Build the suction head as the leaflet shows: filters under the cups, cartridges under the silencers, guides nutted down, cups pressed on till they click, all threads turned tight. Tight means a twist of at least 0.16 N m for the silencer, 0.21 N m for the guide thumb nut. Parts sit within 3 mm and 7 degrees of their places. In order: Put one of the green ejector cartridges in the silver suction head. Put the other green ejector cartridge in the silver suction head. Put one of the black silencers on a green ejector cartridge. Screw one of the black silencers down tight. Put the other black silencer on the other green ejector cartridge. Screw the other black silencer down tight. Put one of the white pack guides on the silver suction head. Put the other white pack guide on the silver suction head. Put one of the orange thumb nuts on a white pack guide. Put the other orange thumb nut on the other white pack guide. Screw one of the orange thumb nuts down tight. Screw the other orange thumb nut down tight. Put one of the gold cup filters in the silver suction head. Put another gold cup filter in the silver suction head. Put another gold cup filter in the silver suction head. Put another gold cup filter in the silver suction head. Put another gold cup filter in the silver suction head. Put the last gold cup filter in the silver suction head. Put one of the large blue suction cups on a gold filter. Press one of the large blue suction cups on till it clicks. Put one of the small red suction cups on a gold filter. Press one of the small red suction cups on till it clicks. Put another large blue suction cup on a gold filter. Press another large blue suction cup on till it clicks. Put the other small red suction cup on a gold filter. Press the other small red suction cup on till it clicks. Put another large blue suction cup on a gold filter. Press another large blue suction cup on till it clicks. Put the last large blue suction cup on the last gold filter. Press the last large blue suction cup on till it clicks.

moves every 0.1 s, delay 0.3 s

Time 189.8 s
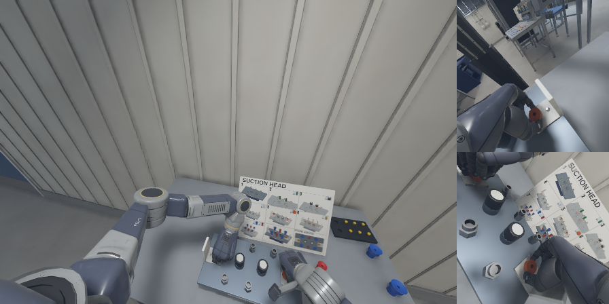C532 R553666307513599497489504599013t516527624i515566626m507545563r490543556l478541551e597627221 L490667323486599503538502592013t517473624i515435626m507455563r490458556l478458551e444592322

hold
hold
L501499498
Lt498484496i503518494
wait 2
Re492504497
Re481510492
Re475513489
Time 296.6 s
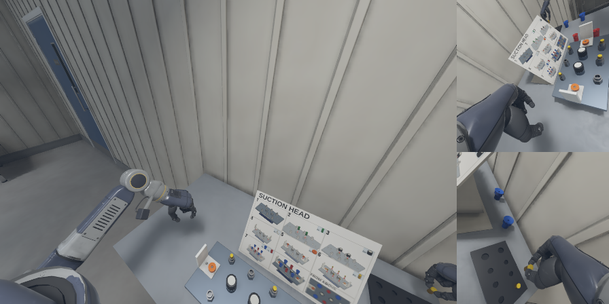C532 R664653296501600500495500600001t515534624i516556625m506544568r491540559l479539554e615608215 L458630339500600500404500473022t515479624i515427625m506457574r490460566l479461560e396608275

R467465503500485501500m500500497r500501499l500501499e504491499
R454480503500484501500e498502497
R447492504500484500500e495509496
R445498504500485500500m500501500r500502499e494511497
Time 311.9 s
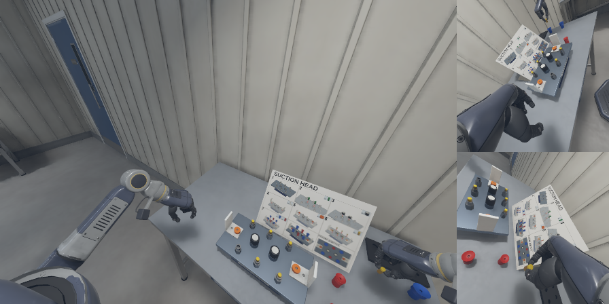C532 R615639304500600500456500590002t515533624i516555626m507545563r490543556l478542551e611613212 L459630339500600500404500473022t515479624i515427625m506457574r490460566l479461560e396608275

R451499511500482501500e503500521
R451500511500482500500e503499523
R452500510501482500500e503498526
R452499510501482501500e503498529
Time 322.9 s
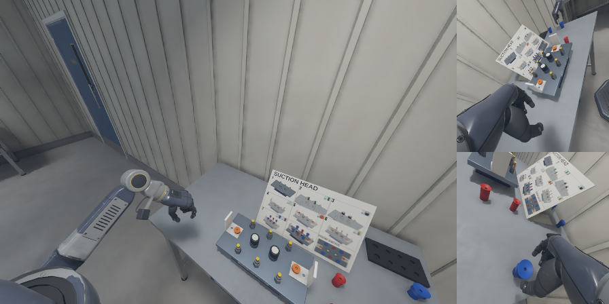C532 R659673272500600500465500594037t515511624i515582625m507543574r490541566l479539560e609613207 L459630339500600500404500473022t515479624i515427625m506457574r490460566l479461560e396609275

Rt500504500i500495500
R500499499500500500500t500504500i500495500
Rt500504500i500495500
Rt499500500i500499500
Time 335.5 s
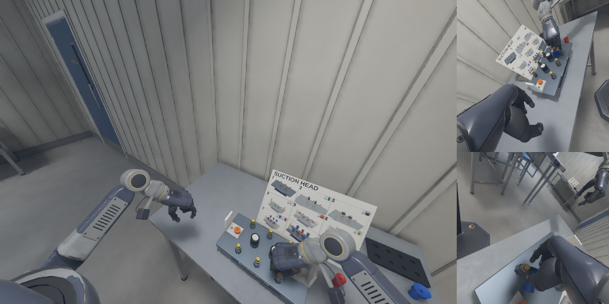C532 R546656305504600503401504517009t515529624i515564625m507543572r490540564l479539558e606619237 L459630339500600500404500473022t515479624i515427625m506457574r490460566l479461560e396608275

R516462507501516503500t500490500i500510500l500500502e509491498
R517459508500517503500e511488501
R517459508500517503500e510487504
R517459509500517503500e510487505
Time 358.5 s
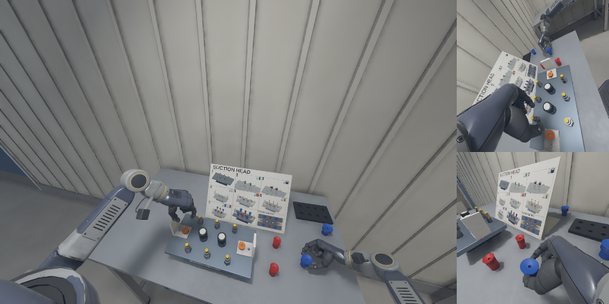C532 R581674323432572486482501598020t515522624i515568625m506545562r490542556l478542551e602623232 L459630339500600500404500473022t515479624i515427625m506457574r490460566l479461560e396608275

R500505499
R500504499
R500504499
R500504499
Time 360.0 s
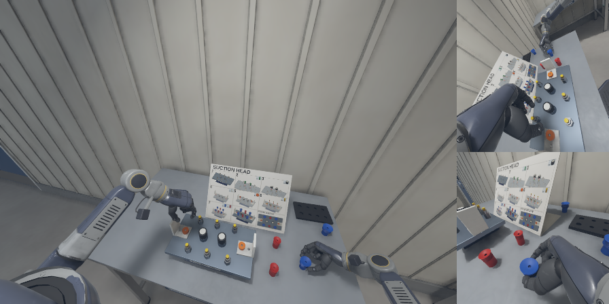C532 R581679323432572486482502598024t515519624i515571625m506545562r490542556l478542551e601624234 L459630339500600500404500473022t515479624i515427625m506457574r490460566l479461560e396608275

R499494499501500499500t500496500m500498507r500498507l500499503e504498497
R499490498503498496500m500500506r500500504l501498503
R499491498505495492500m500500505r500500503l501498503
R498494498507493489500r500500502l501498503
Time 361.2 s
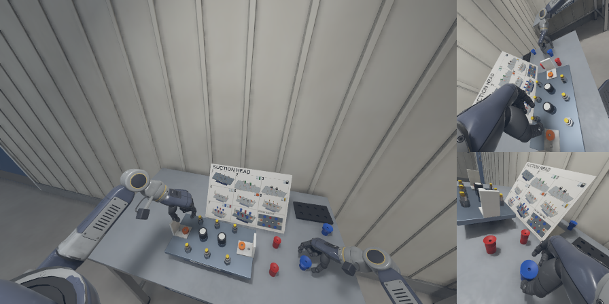C532 R580674323463593492460492591037t515511624i515582626m506543574r490541566l478539559e603623228 L459630339500600500404500473022t515479624i515427625m506457574r490460566l479461560e396608275

R497496498505490486500
R498497498504490487500
R498496499503492489500
R498495499502494491500
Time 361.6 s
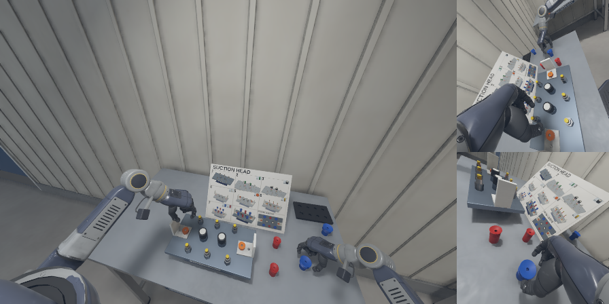C532 R580674323487599497443495582037t515511624i515582626m506543574r490540566l478539559e605621227 L459630339500600500404500473022t515479624i515427625m506457574r490460566l479461560e396608275

hold
hold
R500500498500500500500
hold
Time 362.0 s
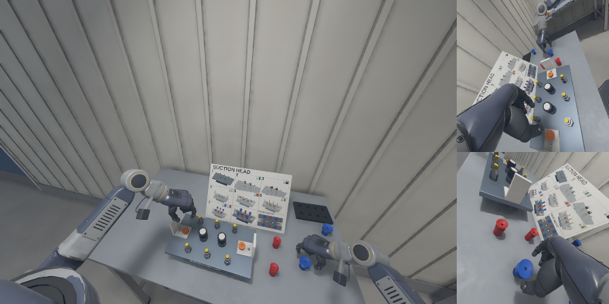C532 R580672323500600500435500576037t515511624i515582626m506543574r490540566l478539559e607619228 L459630339500600500404500473022t515479624i515427625m506457574r490460566l479461560e396608275

R500501499t500504500i500496500
R500511499t500505500i500495500
R500520498t500505500i500495500
R500515498t500504500i500495500
R500505499t500504500i500495500
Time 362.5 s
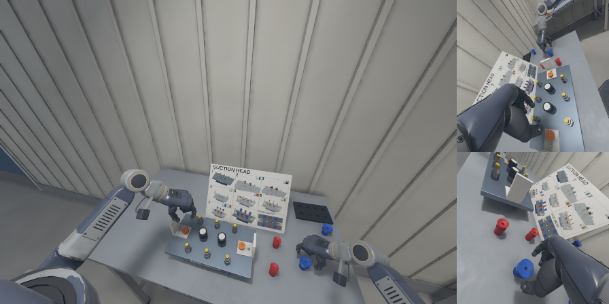C532 R580673323500600500435500576034t515513624i515580626m506543574r490540566l478539559e606620228 L459630339500600500404500473022t515479624i515427625m506457574r490460566l479461560e396608275

Rt500504500i500495500
Rt500504500i500495500
Rt500501500i500498500
Rm500500499r500500499
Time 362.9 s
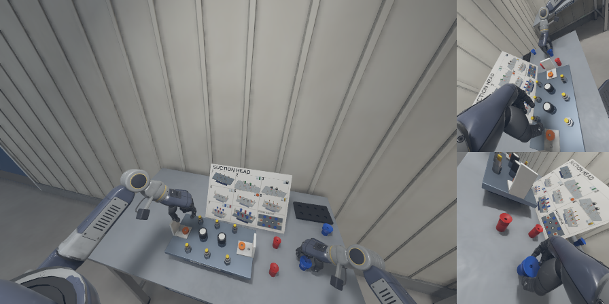C532 R580678322500600500435500576026t515518624i515574626m506543574r490540566l478539559e605621228 L459630339500600500404500473022t515479624i515427625m506457574r490460566l479461560e396608275

Rl501500499
Rm500500498r500500498
Rt500503499i500497499
R500497499
R500488499e506494500
R500475499t500502500e510491500
R500461499e513488501
R500450499e515484503
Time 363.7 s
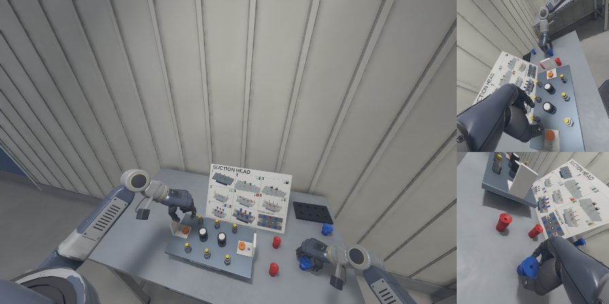C532 R580678322500600500435500576024t515519624i515572625m506543572r490540564l479539558e605621228 L459630339500600500404500473022t515479624i515427625m506457574r490460566l479461560e396608275

R500446499e517481506
R499446499e517480508
R495446499e515479511
R489449499e513479514
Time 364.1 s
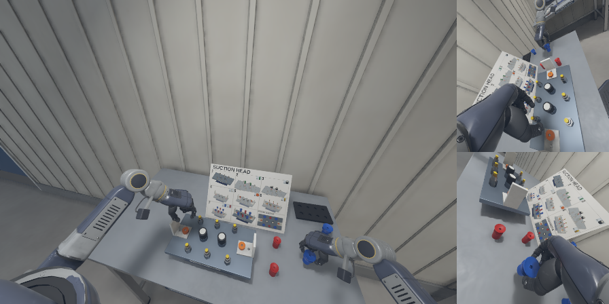C532 R580659322500600500435500576024t515519624i515572625m506543572r490540564l479539558e612613229 L459630339500600500404500473022t515479624i515427625m506457574r490460566l479461560e396609275

R475460498e509485517
R460473498e504491521
R450486498e498496524
R447495498e494501526
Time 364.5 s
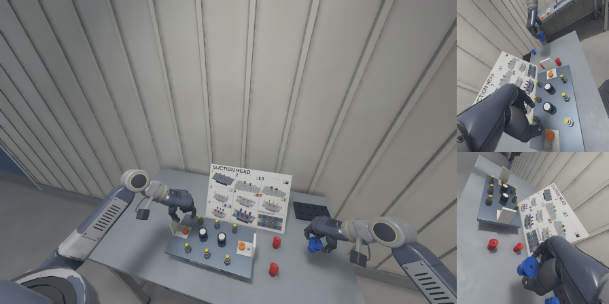C532 R576637322500600500435500576024t515519624i515572625m506543572r490540564l479539558e618605234 L459630339500600500404500473022t515479624i515427625m506457574r490460566l479461560e396609275

R446500497e491503529
R446500496e488503532
R446499497e485502535
R446500497e481501537
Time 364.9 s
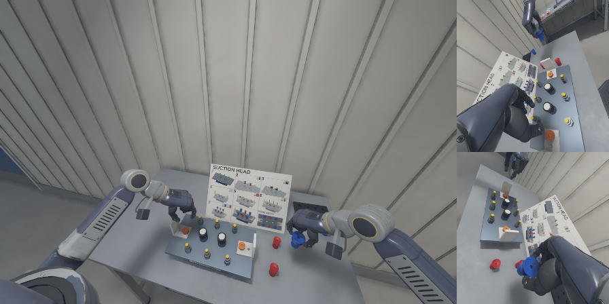C532 R554631322500600500435500576024t515519624i515572625m506543572r490540564l479539558e616604246 L459630339500600500404500473022t515479624i515427625m506457574r490460566l479461560e396608275

R446500497e477501538
R446500497e473500539
R447501497e470499538
R448504497
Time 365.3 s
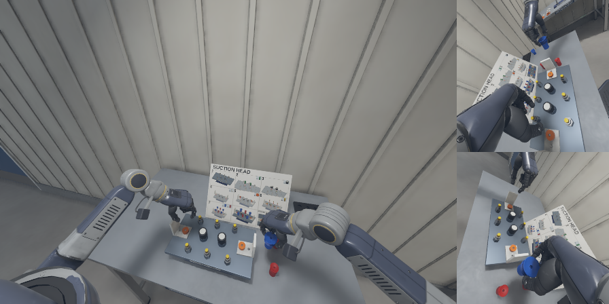C532 R530631320500600499435501576024t515519624i515572625m506543572r490540564l479539558e607605262 L459630339500600500404500473022t515479624i515427625m506457574r490460566l479461560e396608275

R455517497
R465529497
R481532497
R495527498
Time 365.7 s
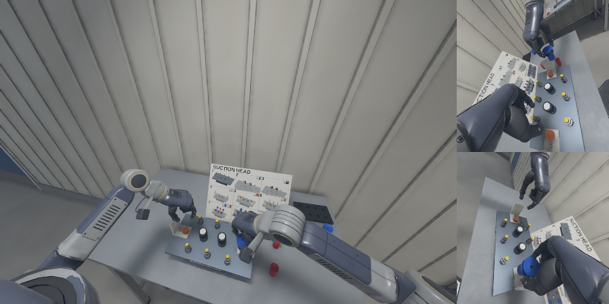C532 R509632320500600499435501576024t515519624i515572625m506543572r490540564l479539558e597605274 L459630339500600500404500473022t515479624i515427625m506457574r490460566l479461560e396608275

R502516499e502505494
hold
hold
hold
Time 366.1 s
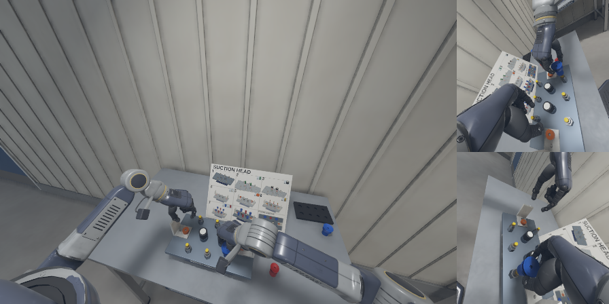C532 R499646319500600499435501576024t515519624i515572625m506543572r490540564l479539558e590611275 L459630339500600500404500473022t515479624i515427625m506457574r490460566l479461560e396608275

hold
R500500499500500499500
R500502499499500499500
R500503499499500499500
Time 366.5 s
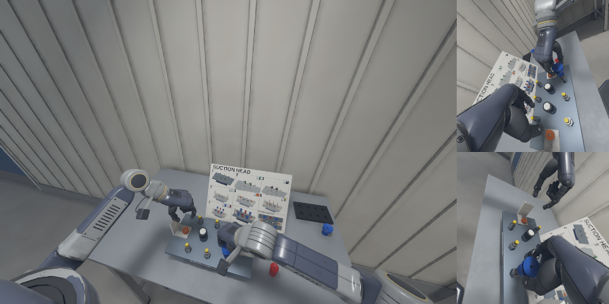C532 R500646319500600500435500576024t515519624i515572625m506543572r490540564l479539558e590611275 L459630339500600500404500473022t515479624i515427625m506457574r490460566l479461560e396608275

R500503499499500499500
R501503499499500499500
R501504499
R501505499
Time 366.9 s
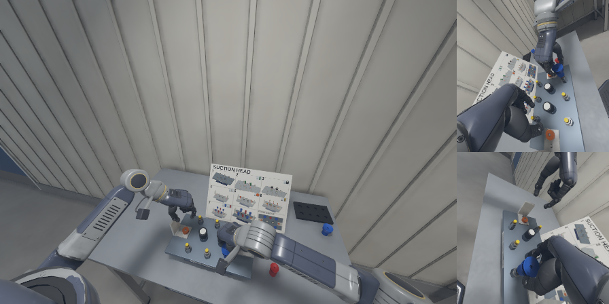C532 R499647319502600498435502576024t515519624i515572625m506543572r490540564l479539558e589610276 L459630339500600500404500473022t515479624i515427625m506457574r490460566l479461560e396608275

R501505499t500502500
R501504499
R501504498
R501505498
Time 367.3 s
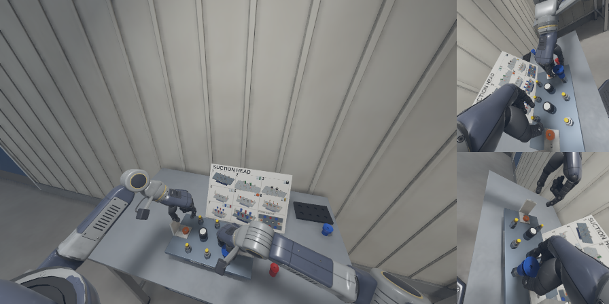C532 R499649319502600498435503576024t515519624i515572625m506543572r490540564l479539558e589611275 L459630339500600500404500473022t515479624i515427625m506457574r490460566l479461560e396608275

R500505499
R500505499
R501505498
R501504499
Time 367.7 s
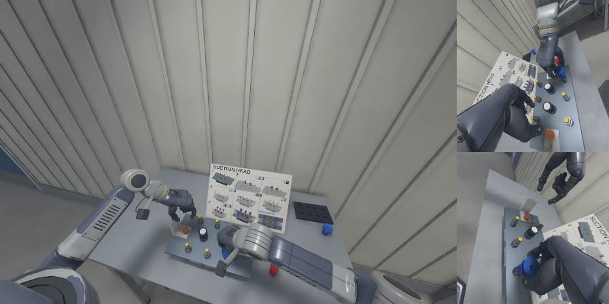C532 R499652319502600498435503576024t515519624i515572625m506543572r490540564l479539558e589612274 L459630339500600500404500473022t515479624i515427625m506457574r490460566l479461560e396608275

R501504499
hold
hold
hold
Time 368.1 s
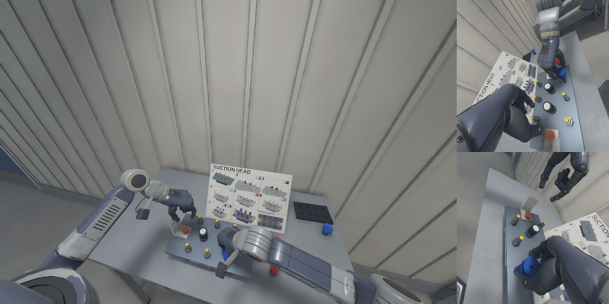C532 R499654319502600498435503576024t515519624i515572625m506543572r490540564l479539558e589613273 L459630339500600500404500473022t515479624i515427625m506457574r490460566l479461560e396608275

Rt500501500i500499500
Rt500501500i500499500
Rt500499500i500501500
R500498499t500497500i500503500
R500489498t500497500
R501481498i500502500
R501485499i500502500m500500501r500500501l500500501
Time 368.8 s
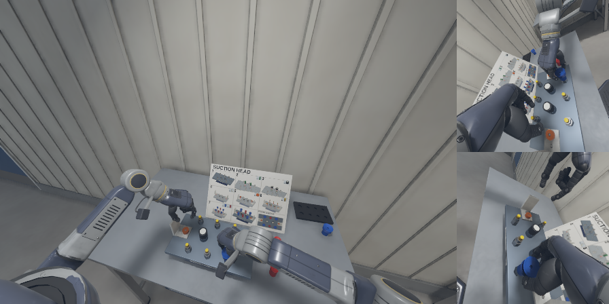C532 R499654319502600498435503576026t515517625i515574625m506543572r490540564l479539558e589613273 L459630339500600500404500473022t515479624i515427625m506457574r490460566l479461560e396608275

Rt500501500m500500502
Rt500501500r500500501
Rr500500501l500500501
Rt500505500i500496500
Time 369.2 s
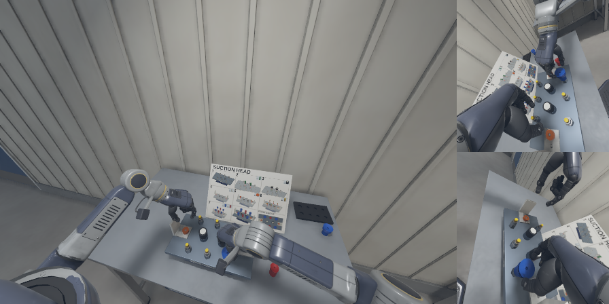C532 R499649319502600498435503576029t515516625i515577625m506543573r490540565l479539559e589611275 L459630339500600500404500473022t515479624i515427625m506457574r490460566l479461560e396608275

Rt500512500i500488500
Rt500512500i500488500
Rt500502500i500498500
Rt500502499i500498499m500500499r500500499l500500499
Rt500500499i500499500m500500501r500501500l501500500
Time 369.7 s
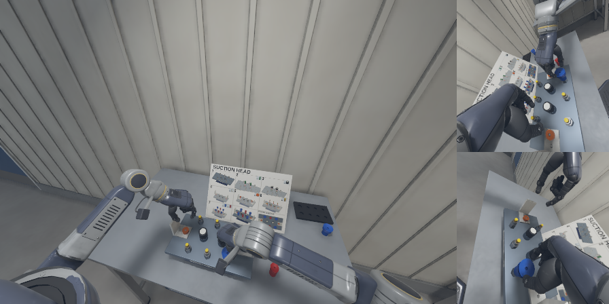C532 R499649319502600498435503576015t515526625i515567626m506543574r490540566l478539560e589611275 L459630339500600500404500473022t515479624i515427625m506457574r490460566l479461560e396608275

Rt500502500i500497500m500500499r500500499l501500499
Rt500501500i500498500r500500499
Rl500500499
R501504498t500502500i500498500m500500501r500500501l500500501
R501509498t500501500i500499500r500500501l500500501
R502512498m500501500r500501500l501500500e502502496
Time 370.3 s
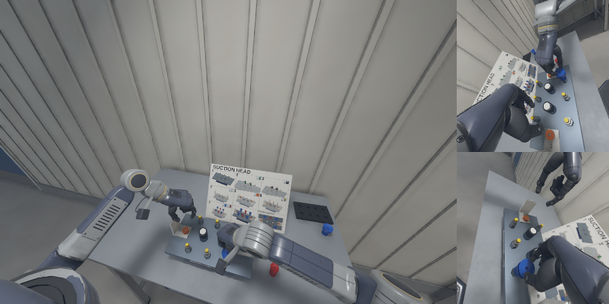C532 R499649319502600498435503576011t515528624i515565625m506543573r490540565l479539558e589611275 L459630339500600500404500473022t515479624i515427625m506457574r490460566l479461560e396608275

R503515497r500500499l500500499
R503515498m500500499
R503515498r500500499l500500499
hold
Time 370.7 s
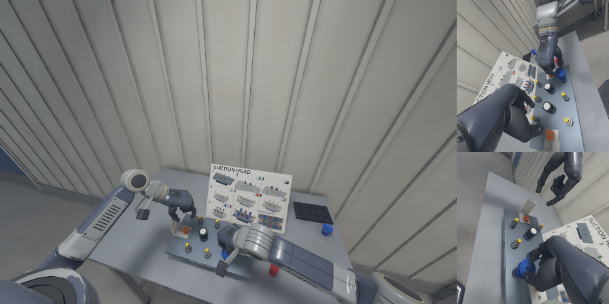C532 R499651320501600499435501576010t515529624i515564625m506544573r490540565l479539559e589612275 L459630339500600500404500473022t515479624i515427625m506457574r490460566l479461560e396609275

hold
R503505497 L511501497500498500500t499504500i500496500
R503495497t500498501i500503501 L523503494500496500500t499505500
R503485498t500492501i500509501m500500501r500500501l500500501 L536504490500494500500t500504500
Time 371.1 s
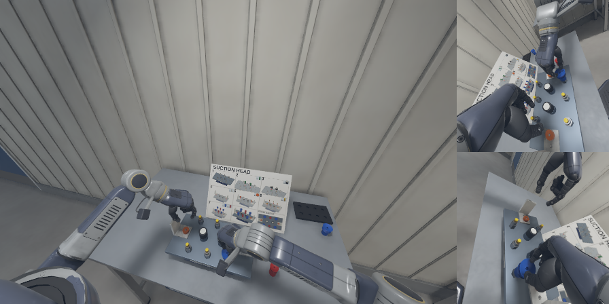C532 R499651320500600499435501576010t515528624i515563625m507543572r490540564l479539558e589612275 L459631340500600500404500473022t515479624i515427625m506457574r490460566l479461560e396609276

R505476498t500488500i500512500m500500502r500500502l500500502 L546505486500492500500
R517472494500499500500e514488501 L550507483501491500500e514509512
R531472493e525488491 L550507484501490500500
R542480492500498500500e532493478 L550507485500491500500
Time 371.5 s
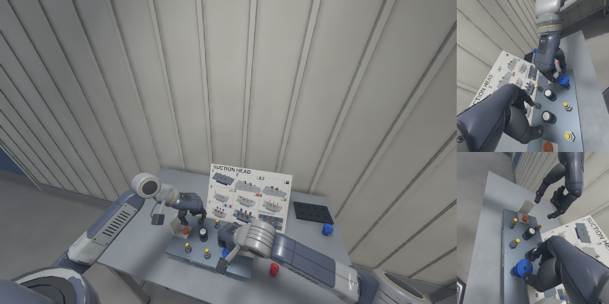C532 R500645319502600498435503576021t515522625i515572626m507543573r490540565l479539559e590610275 L473633335500600499407500464028t515483624i515423625m506457574r490460566l479461560e401612277

R547490492500498501500e534497467 L550507485500491500500
R549495492e533498462 L550508485500491500500
R549495491500498500500e530497460 L550508485501491499500
R549495490e526497458 L549508485501490499500
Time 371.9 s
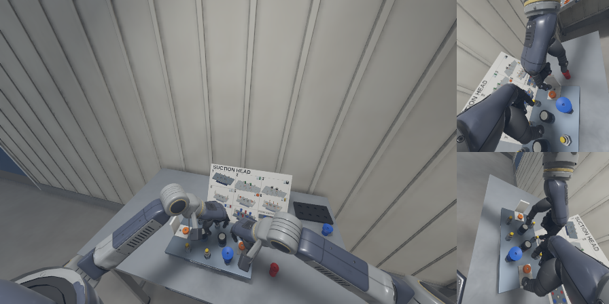C532 R517636316501600498434502575029t515517624i515577625m506543574r490540566l479539560e603607267 L495636330499600500413499451028t515483624i515423625m506457574r490460566l479461560e409616286

R549496491500498500500e522496458 L549507486500490500500
R548496491e519494458 L549508486500491500500
R549496491500499500500e514494460 L549509486500491499500
R549496491500498500500e511494462 L548511486501491499500
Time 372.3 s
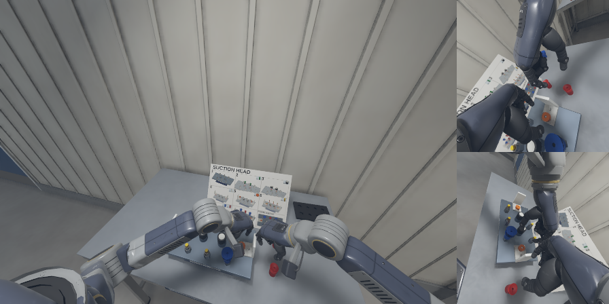C532 R539634313501600499432501573029t515516624i515577625m506543574r490540566l479539560e614606248 L517640324499600500421499439028t515483624i515423625m506457574r490460566l479461560e425619296

R548495492 L545515486501491500500
R548495492500499500500 L536526489500491499500
R547495491500498500500 L526538491500490499500
R546495491 L513546495500491499500e511512485
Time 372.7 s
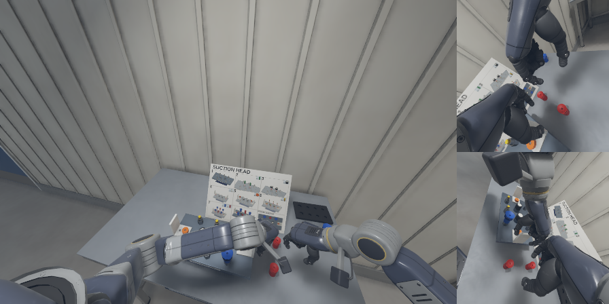C532 R558633310500600499430501572029t515516624i515577625m506543574r490540566l479539560e618604234 L536644319499600500428500430028t515483624i515423625m506457574r490460566l479461560e440620302

R545496492500499500500 L503548498500492499500e501512484
R536496494500499500500 L498540499500494499500
R524497496 L498529499501496500500
R512498498500499499500 L498515500
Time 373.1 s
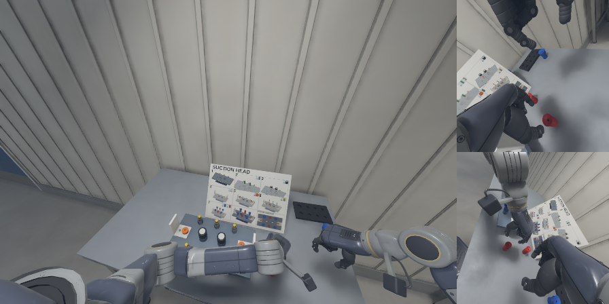C532 R579631307500600500429500570029t515516624i515577625m506543574r490540566l479539560e619602221 L546662316500600500439499421029t515483624i515423625m506457574r490460566l479461560e452624299

hold
hold
R498500499
hold
